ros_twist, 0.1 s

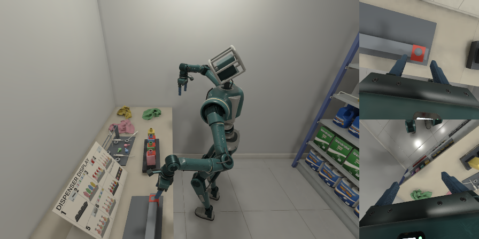R 401 -113 358, 0 0 -100, 0 100 0, 110. L 201 686 119, 32 15 -94, 43 -90 0, 60. Base. Camera -108 1182 883, 33 -80 -50, -92 -40 4

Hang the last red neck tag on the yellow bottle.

right_twist: {linear: {x: 0.000, y: 0.000, z: 0.000}, angular: {x: 0.00, y: 0.00, z: 0.00}}
right_gripper: {position: 0.110}
left_twist: {linear: {x: -0.002, y: 0.002, z: -0.006}, angular: {x: 0.00, y: 0.00, z: 0.00}}
left_gripper: {position: 0.060}
cmd_vel: {linear: {x: 0.000, y: 0.000}, angular: {z: 0.00}}
